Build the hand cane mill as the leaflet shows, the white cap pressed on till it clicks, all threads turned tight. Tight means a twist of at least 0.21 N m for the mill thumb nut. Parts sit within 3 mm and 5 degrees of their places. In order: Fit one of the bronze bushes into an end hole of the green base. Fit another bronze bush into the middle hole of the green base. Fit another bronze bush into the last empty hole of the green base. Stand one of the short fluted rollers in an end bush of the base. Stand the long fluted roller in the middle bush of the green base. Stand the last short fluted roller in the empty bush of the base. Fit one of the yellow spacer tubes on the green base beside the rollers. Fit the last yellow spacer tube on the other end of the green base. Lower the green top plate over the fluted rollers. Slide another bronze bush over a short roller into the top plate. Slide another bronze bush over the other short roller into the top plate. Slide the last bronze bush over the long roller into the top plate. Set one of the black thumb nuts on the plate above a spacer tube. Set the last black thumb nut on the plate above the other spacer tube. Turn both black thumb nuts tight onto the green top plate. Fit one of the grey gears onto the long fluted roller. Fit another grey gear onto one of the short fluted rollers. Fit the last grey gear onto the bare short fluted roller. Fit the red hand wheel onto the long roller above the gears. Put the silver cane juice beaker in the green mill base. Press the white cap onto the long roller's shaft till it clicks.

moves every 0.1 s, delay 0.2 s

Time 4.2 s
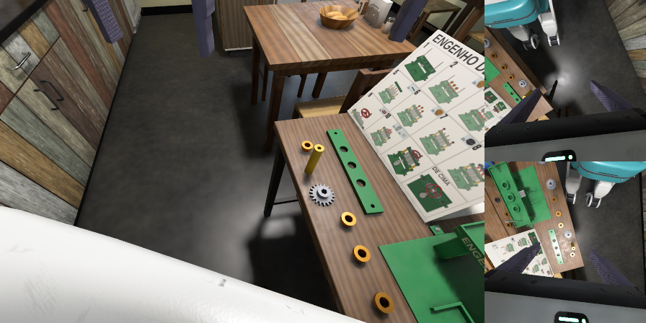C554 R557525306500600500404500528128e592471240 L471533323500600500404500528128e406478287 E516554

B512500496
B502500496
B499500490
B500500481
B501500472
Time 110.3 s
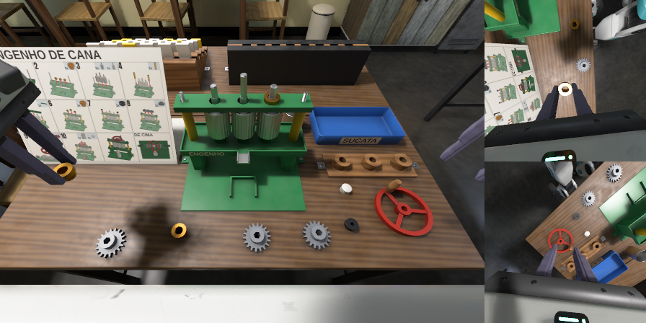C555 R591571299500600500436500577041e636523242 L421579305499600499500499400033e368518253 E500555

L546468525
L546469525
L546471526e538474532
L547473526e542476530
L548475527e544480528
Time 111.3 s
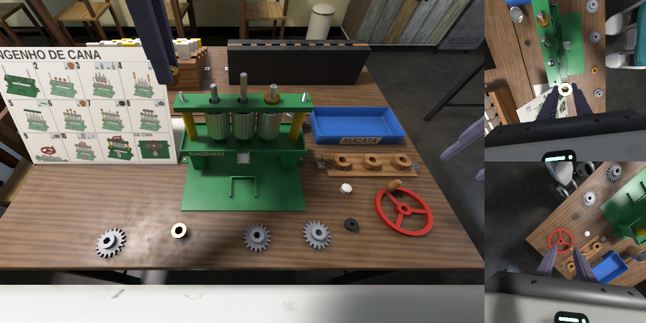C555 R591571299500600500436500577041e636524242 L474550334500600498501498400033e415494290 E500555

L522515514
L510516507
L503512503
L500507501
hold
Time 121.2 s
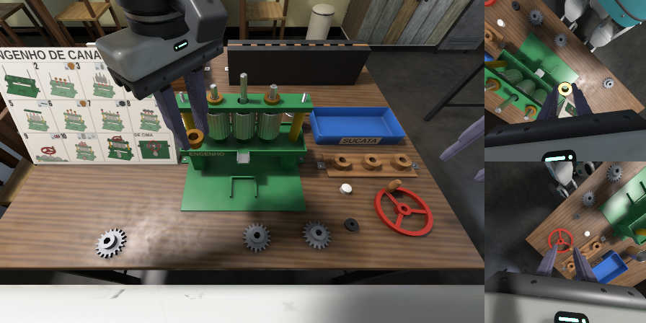C555 R591571299500600500436500577041e636524242 L481562314499600499436499423032e412497291 E500555

L527467538
L526477538
L524487536
L518501528
L511512519
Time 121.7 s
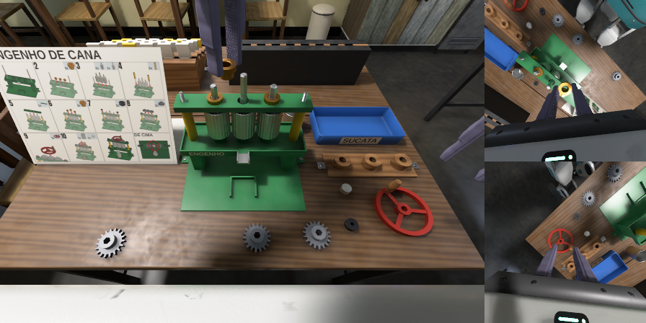C555 R591571299500600500436500577041e636524242 L495545334499600499436498423032e437494295 E500555

L505515511
L502512505
L500506501
hold
hold
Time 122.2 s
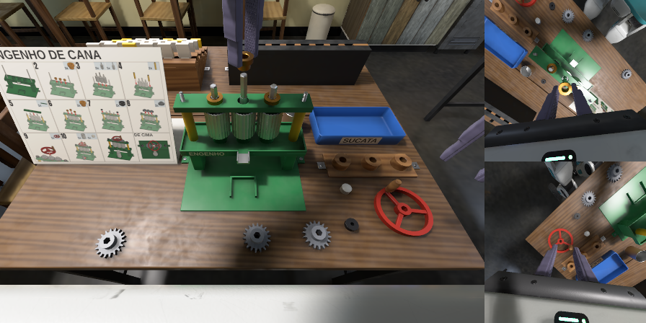C555 R591571299500600500436500577041e636524242 L500550341499600500436499423032e441498297 E500555

hold
L500503499501500499500e496498500
L500507499e494499500
L499508500e496502501
L499509500e498503502
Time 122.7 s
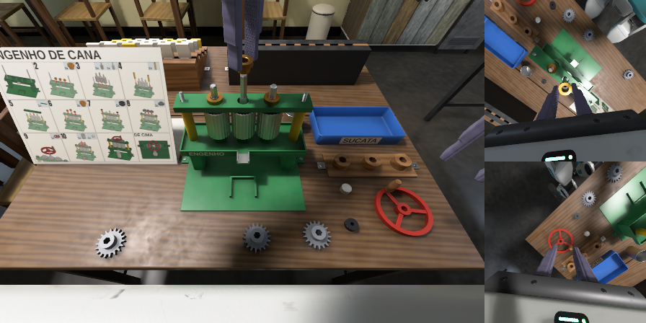C555 R591571299500600500436500577041e636524242 L500552341500600501436501423032e440498297 E500555

L500509500
L500509500
L500505500
hold
hold
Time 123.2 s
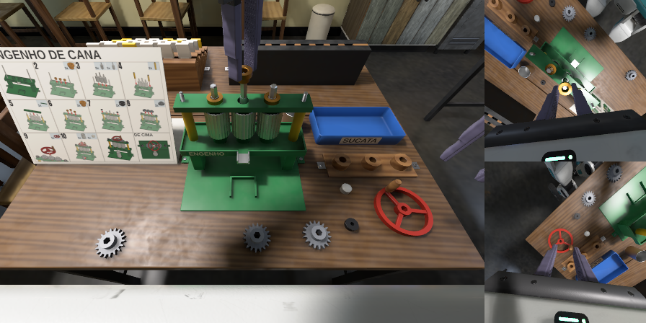C555 R591571299500600500436500577041e636524242 L500556341500600501436501423032e439499298 E500555

L500500500
L500502500
L500511500
L500520500
L500527500
L500528500
L500522500
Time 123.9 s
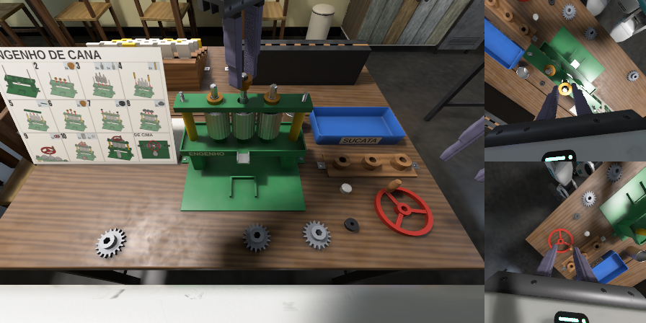C555 R591571299500600500436500577041e636524242 L500562341500600501436501423032e437503299 E500555

L500515500
L500512500e500502501
hold
hold
hold
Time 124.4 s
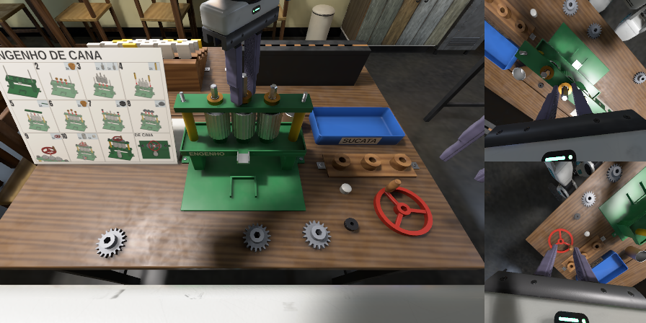C554 R591571299500600500436500577041e636524242 L500570341501600501436501423032e436505300 E500555

L499505500
L499501500499501501510
L500501500499501501508
hold
hold
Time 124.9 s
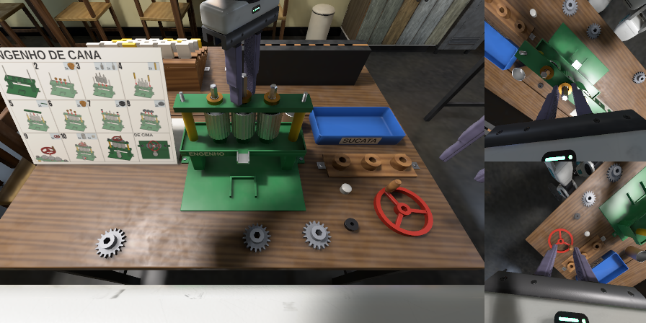C555 R591571299500600500436500577041e636524242 L500569341500600501436501423032e436505300 E500555

hold
L500499500500500500500
L500498500
L500492500
L500487500
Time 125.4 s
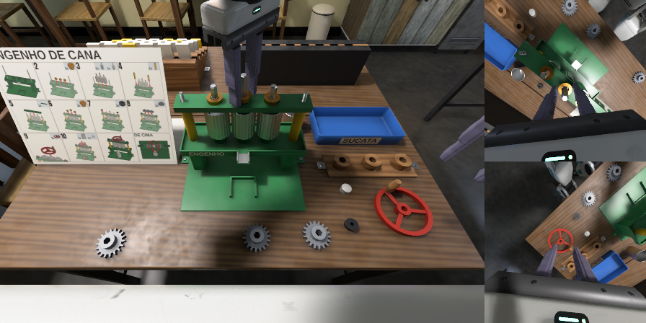C555 R591571299500600500436500577041e636524242 L500569341500600500436500423040e436505300 E500555

L500489499
L501494499
L500498500499500500500
L500500500
hold
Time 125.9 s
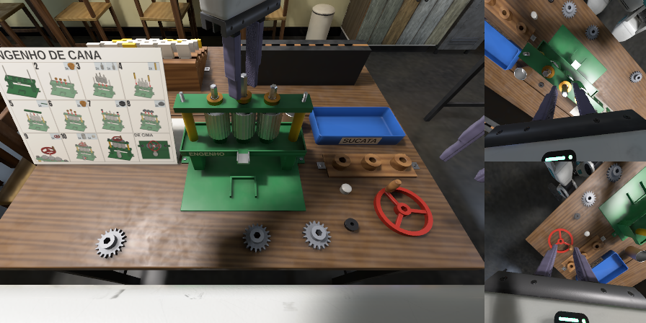C555 R591571299500600500436500577041e636524242 L500565341500600500436500423040e437503299 E500555

L500500500500500500479
hold
hold
hold
hold
hold
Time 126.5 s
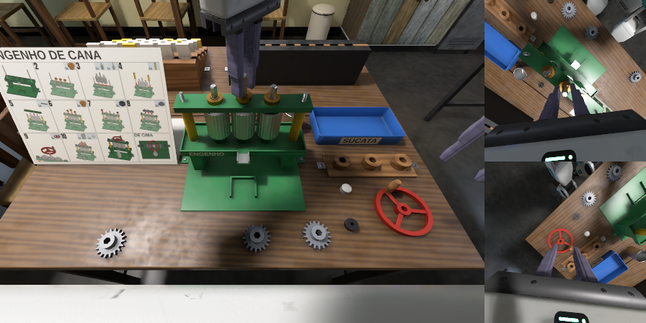C555 R591571299500600500436500577041e636524242 L500565340500600500436500423019e437503300 E500555

L500501500
L500506500
L500512500
L500514500
L500513500
L500518500
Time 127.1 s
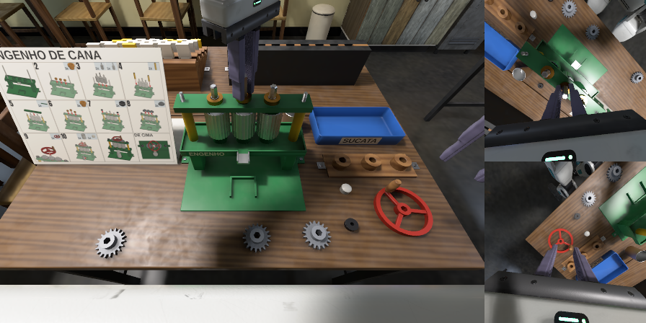C554 R591571299500600500436500577041e636524242 L500568341500600500436500423019e437505300 E500555

L500521500
L500521500
L500520500
hold
hold
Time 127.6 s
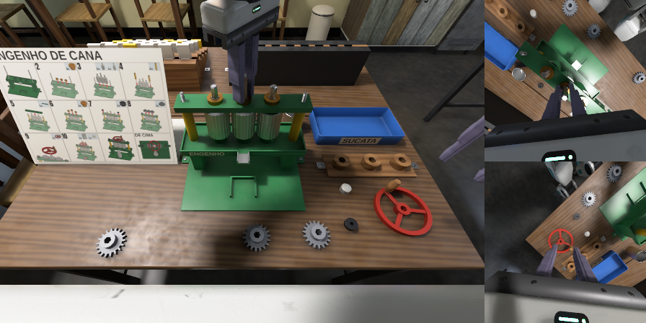C554 R591571299500600500436500577041e636524242 L500569341501600501436501423019e436506301 E500555

R495507501499499500507 L500512500e500501500
R488516499 L500502500
R479529495500500500500 L500481500
R471540492 L500461500
R467547490e497497513 L499457498
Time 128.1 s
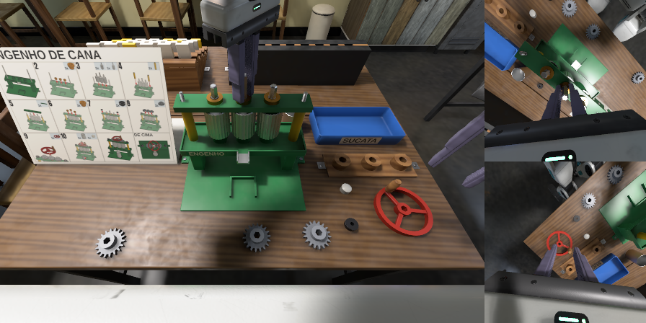C555 R585578297500600499435500576048e636524243 L500566341500600499436499423019e437503299 E500555

R467551490e495497519 L495467497
R469550491e493499524 L486476494
R473548492e491501527 L475481489
R480542494e491504524 L461489483
R488534496 L451496478e446494486
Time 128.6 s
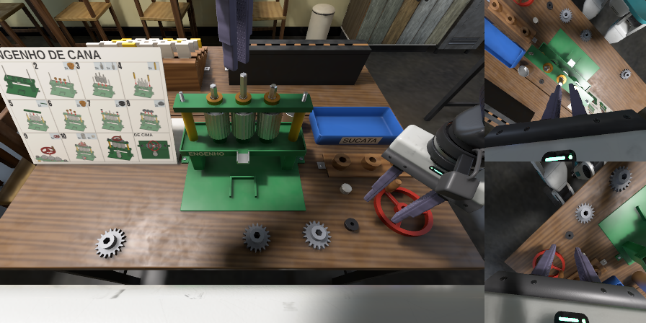C555 R568606292500600499435501576048e632523255 L494548338500600500436500423019e433496296 E500555

R494523498 L446502475e442498482
R498514500e499507504 L445507475e443504480
Re502506499 L446512475
R500502500 L446514475
L446515475
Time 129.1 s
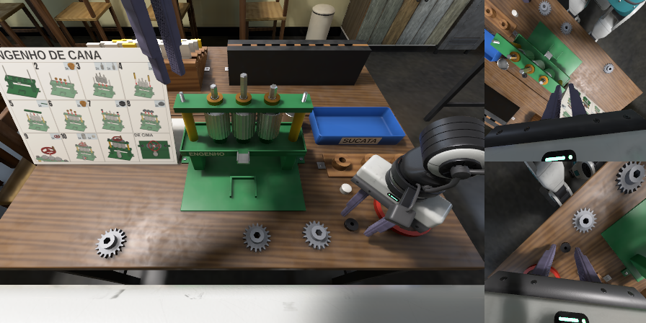C555 R565618291500600500435500576048e630527261 L465550324501600501436501423019e402497285 E500555

R500500500 L447517476
L447519477
L447519476
L448520476
L449521477
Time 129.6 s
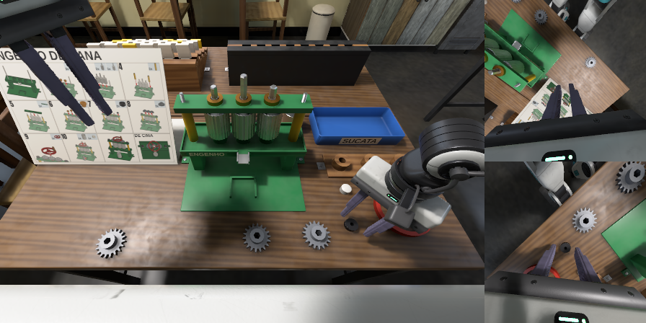C555 R565618291500600500435500576048e630527261 L435560311501600500436501423019e376509266 E500555

L451521478
L456520479
L467515485
L480509491
L491504496
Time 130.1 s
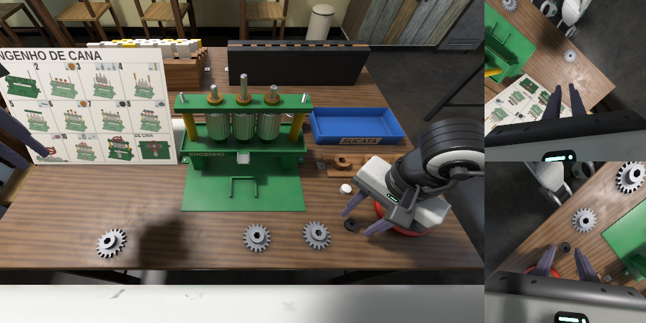C554 R565618291500600500435500576048e630527261 L410570300501600500436501423019e364524244 E500555

hold
hold
hold
R501510501
R501518502
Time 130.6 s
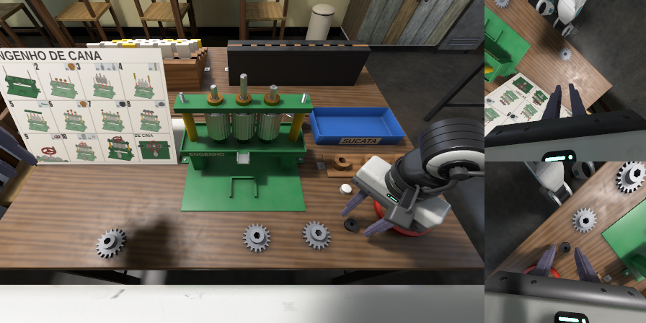C555 R565618291500600500435500576048e630527261 L408571298500600500436500423019e363525242 E500555

R501518501500501500500
R500514500
R500508500
hold
hold
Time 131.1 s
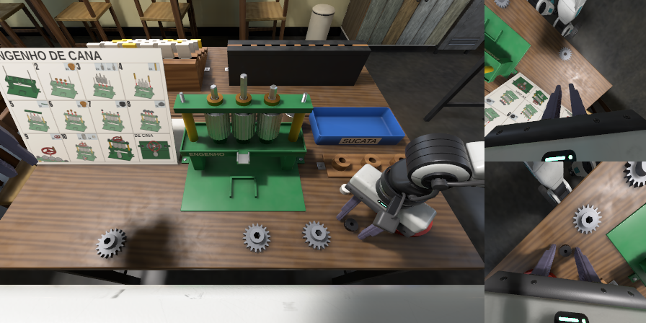C555 R565626291500600500436500577048e629530263 L408571298500600500436500423019e363525242 E500555

R500499500500500500460
R500499500500500500460
R500500500500500500460
hold
R500500500500500500460
R500500500500500500472
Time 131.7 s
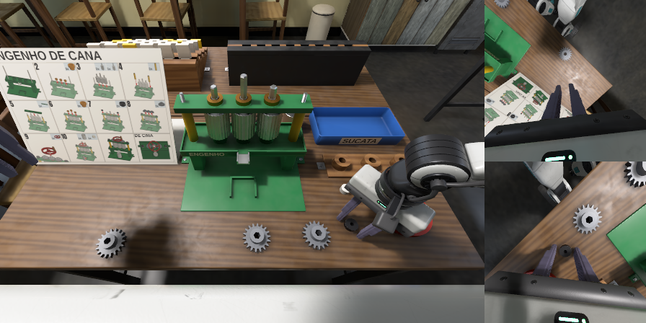C555 R565626292500600500436500577028e629530263 L408571299500600500436500423019e363525242 E500555

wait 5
R500492500500499500500
R499482502500497500500
R496468506500491500500
R493456510500486500500
R489449515500483500500
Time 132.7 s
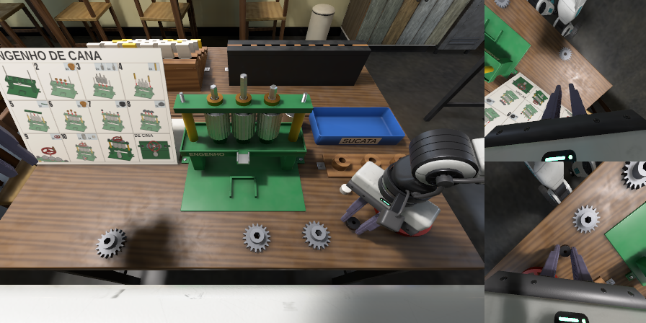C555 R565620292500600500433500574028e629527262 L408571299500600500436500423019e363525242 E500555

R486447520500482499500
R484449524499482499500
R482450526499482500500e483475519
R481452528500481500500e479475520
R480454530500481500500e476477521
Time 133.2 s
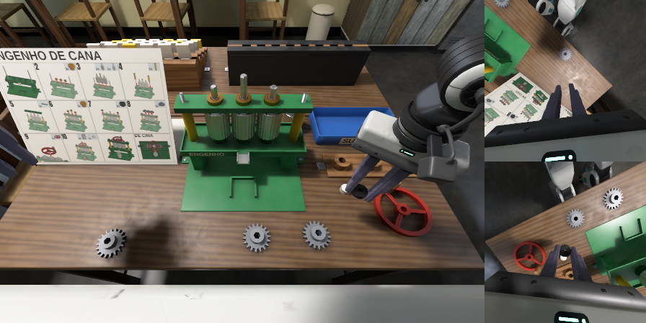C555 R558592303500600500412500548028e623515269 L408571298500600500436500423019e363525242 E500555

R478457533500481500500e473479523
R476459535500480500500e470481523
R475462537501478500500
R474467539501477500500
R475476538501476500500
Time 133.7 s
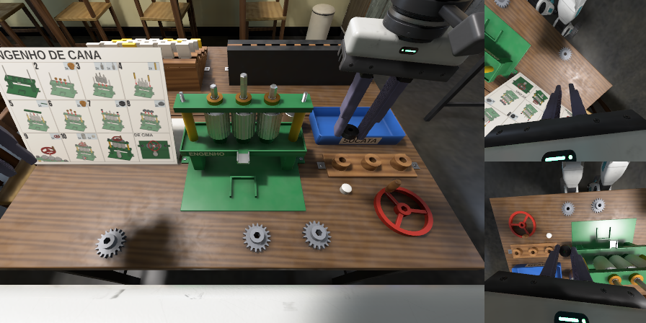C555 R545566321500600499401500512028e607503282 L408571298500600500436500423019e363525242 E500555

R477487536501476500500
R482501529501480500500
R487513519501485500500
R494515510501491500500
R499511504
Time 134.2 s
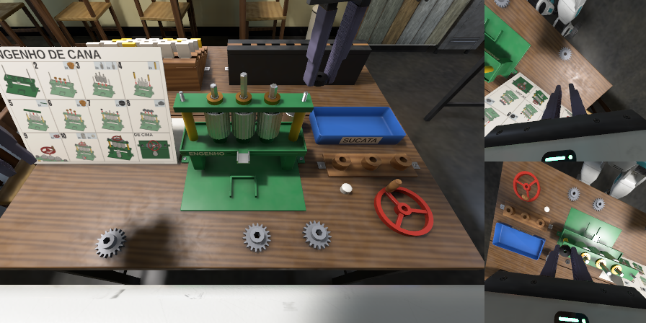C555 R533559339500600499405500470028e590503293 L408571298500600500436500423019e364525242 E500555

R501505501
hold
hold
R500504501500501501500
R500507501
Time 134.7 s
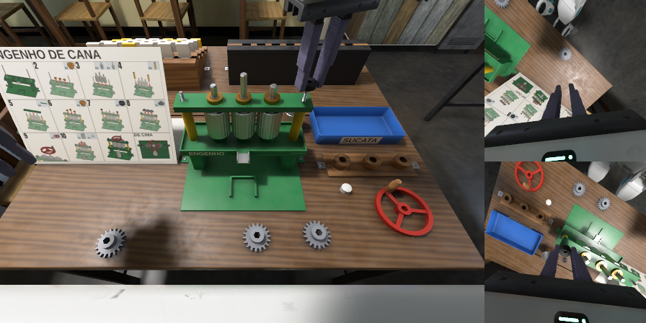C555 R532562340500600500406500465028e590505294 L408571299500600500436500423019e363525242 E500555

R500509501e501500500
R500510500
R500510500
R500510500
R500506500
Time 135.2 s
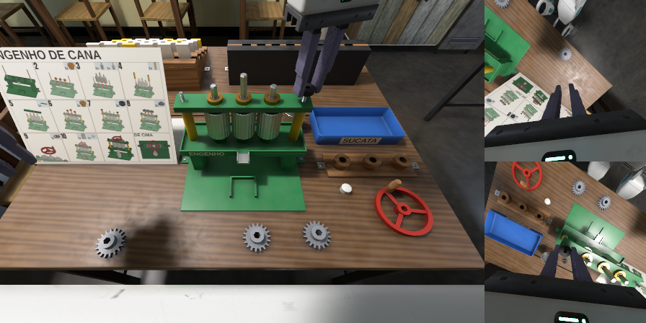C554 R532567341500600500406499466028e591506294 L408571299500600500436500423019e363525242 E500555

hold
hold
R500502500500500500510
hold
hold
hold
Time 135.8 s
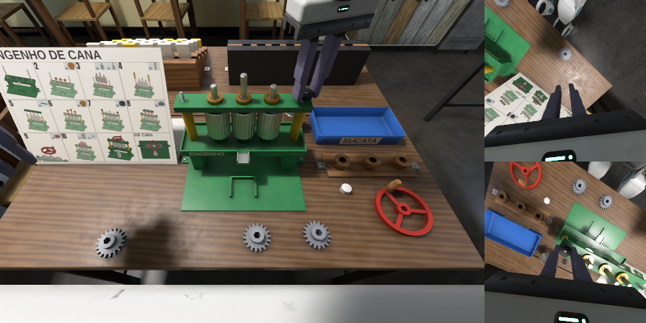C554 R532569341499600500406499466031e591507294 L408571299500600500436500423019e363525242 E500555

hold
hold
R500492500
R500484500500502500511
R499481502499511499500
R497482506498523499500
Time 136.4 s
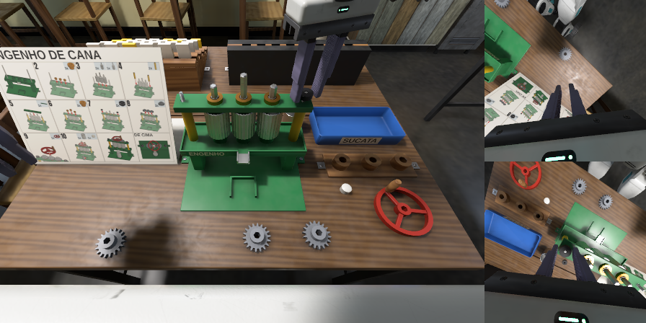C555 R532567341499600500406499466038e591506294 L408571298500600500436500423019e363525242 E500555

R494487511497533500500
R491494515496540500500
R489500519496544500500
R487506522496544501500e475502508
R487513524497544502500e477506508
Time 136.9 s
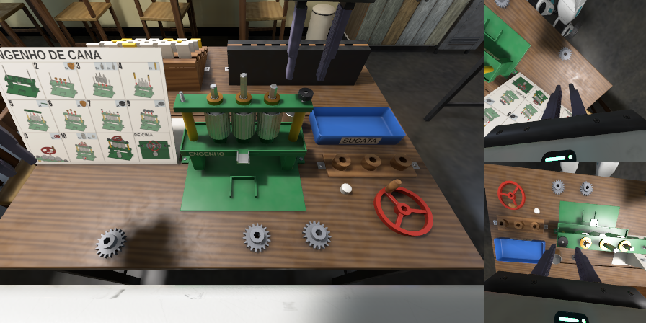C555 R529560346498600494403500523049e580504297 L408571299500600500436500423019e363525242 E500555

R486519526498544503500e480511509
R486526527498544503500
R486532527498544504500
R486540527499544504500
R486547527500543504500
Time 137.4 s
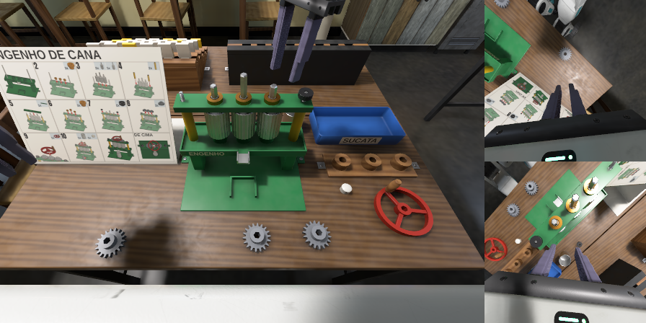C555 R521570360488599493454501589049e568511302 L408571299500600500436500423019e363525242 E500555

R488553524501541504500
R491555520502538503500
R493554516502532503500
R495550512502526503500
R497542507501517502500
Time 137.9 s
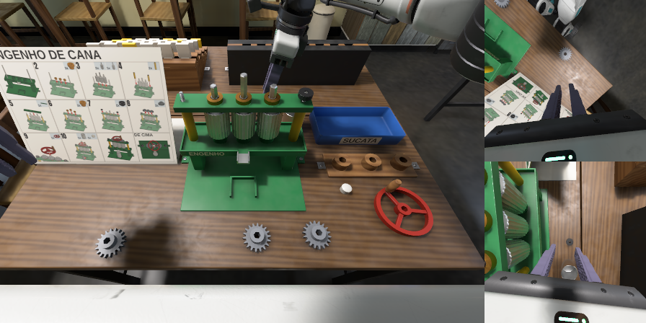C555 R515598373481598506530500596049e565525305 L408571299500600500436500423019e363525242 E500555

R498532504501508501500
R499521502
R500513501
R500506500
hold
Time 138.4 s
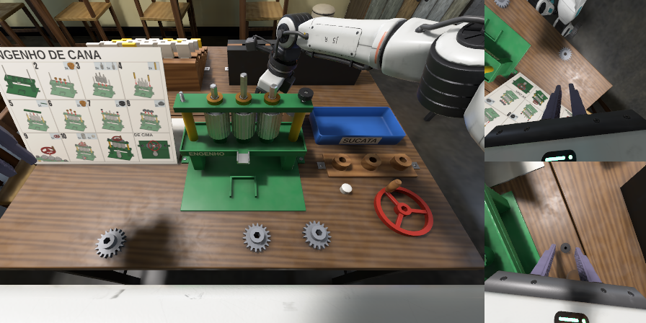C555 R513616376480597511550500587049e564534305 L408571298500600500436500423019e363525242 E500555

hold
hold
hold
R499509501
R499518502499501499500
R499519502
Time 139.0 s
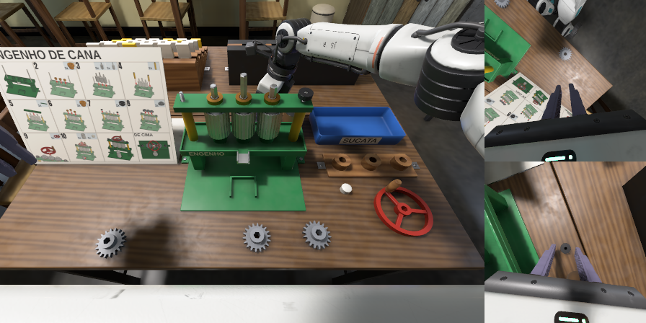C555 R513618376480597512550500587049e563535305 L408571299500600500436500423019e363525242 E500555

R499514501500500500500
R500507500
hold
hold
R500500500500500500460
